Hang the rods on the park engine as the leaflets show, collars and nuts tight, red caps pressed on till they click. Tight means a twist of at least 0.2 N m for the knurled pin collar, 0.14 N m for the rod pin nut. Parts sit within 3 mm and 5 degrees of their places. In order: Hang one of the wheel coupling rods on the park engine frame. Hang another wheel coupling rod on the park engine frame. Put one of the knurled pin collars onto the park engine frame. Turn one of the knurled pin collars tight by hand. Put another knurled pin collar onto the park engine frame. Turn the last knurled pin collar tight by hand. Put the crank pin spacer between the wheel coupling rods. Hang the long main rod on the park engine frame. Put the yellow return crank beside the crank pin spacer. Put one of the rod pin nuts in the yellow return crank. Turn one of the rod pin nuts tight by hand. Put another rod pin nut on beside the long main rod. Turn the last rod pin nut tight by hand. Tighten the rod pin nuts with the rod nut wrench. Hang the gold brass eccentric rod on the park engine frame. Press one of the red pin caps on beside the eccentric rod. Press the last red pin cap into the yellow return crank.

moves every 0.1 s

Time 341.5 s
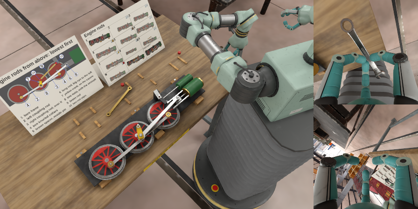C557 R667714525442557558439516423034t500475633i522513633m479512633e763676456 L600741483497600497567504574008t500519633i507496633m493495633e536676461

L499449498500491500500
L499461498500493500500
L500476498500495500500
hold
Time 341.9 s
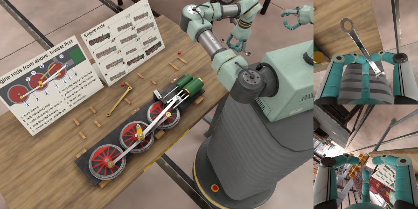C557 R667714525442557558439516423034t500475633i522513633m479512633e763676456 L600729483497600497561504579008t500519633i507496633m493495633e536667461

hold
hold
L499498499
hold
B499502504
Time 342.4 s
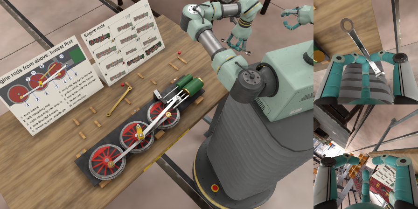C557 R667714525442558558439516423034t500475633i522513633m479512633e763676456 L600729483497600497560504580008t500519633i507496633m493495633e536666461

B494506515
B487513531
B481519546
B477524558
